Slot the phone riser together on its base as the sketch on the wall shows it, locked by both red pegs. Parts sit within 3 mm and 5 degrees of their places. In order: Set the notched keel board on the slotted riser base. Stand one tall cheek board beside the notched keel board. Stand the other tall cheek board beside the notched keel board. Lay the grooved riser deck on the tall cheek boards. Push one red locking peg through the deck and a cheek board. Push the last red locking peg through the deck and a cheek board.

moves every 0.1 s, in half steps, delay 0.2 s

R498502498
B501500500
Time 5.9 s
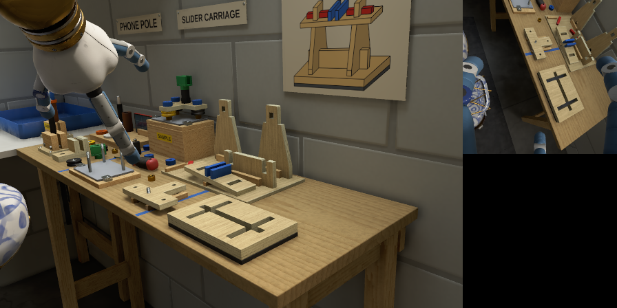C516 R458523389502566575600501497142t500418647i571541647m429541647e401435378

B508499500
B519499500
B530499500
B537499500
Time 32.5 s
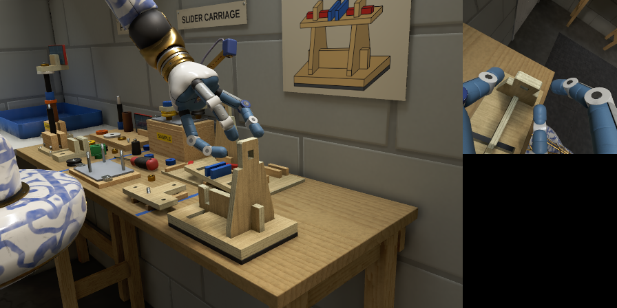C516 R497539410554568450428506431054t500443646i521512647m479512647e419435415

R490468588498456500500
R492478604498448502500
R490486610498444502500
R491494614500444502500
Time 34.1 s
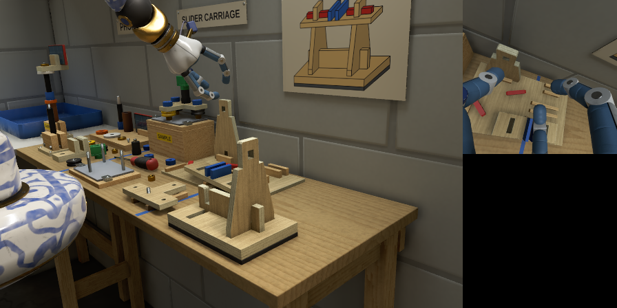C516 R488530501559569542558500419054t500443646i521512647m479512647e416436422

R512526517
hold
hold
hold
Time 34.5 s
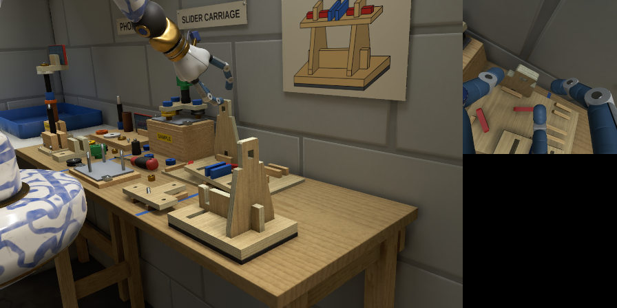C516 R489535511553569549568500426054t500443646i521512647m479512647e422440428

hold
R502504498
R504506498
hold
R500504498
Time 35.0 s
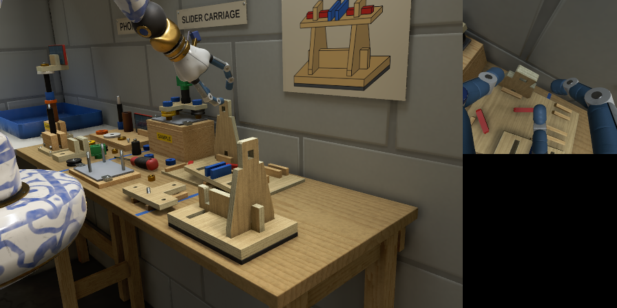C516 R489535511553569549568501426054t500443646i521512647m479512647e422440428

hold
hold
R509524511
R517542522
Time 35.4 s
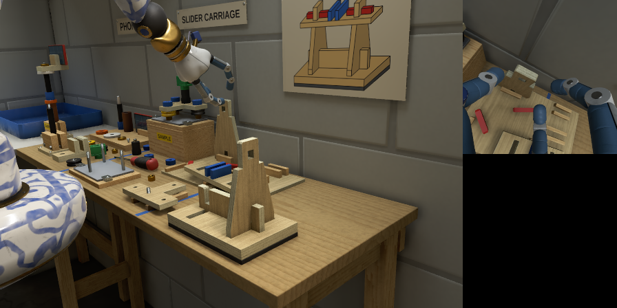C516 R490535511553569549567501426054t500443646i521512647m479512647e422440428

R517540522
R512528513
R509522509
R509518509
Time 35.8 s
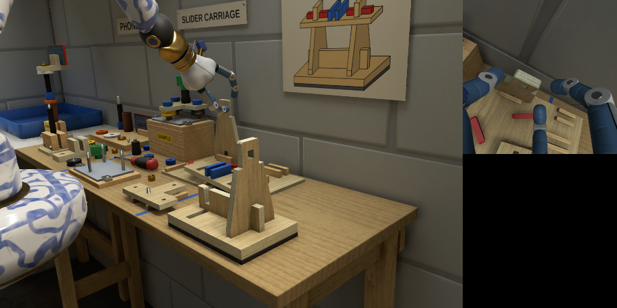C516 R492540514553569549567501426054t500443646i521512647m479512647e428444432

R505512506
hold
R500502498
hold
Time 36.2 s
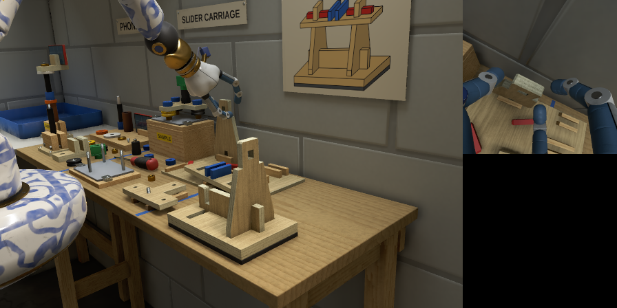C516 R494544517553569549567501426054t500443646i521512647m479512647e431447434

Rt500513500i496498501m504498501
Rt500511501i494496499m507496499
Rt500505503i493496498m507496498
Rt500505503i492496497m508495497
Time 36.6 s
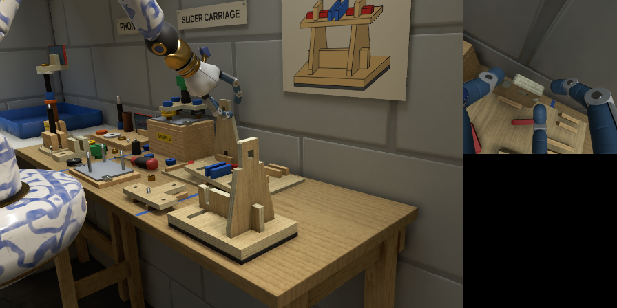C516 R494544517553569549567501426051t500446647i520512647m479512647e431447434

Rt500505503i493496498m507496498
Rt500507502i493496498m507496498
Rt500506502i494496498m507496498
Rt500506502i493496497m507496497
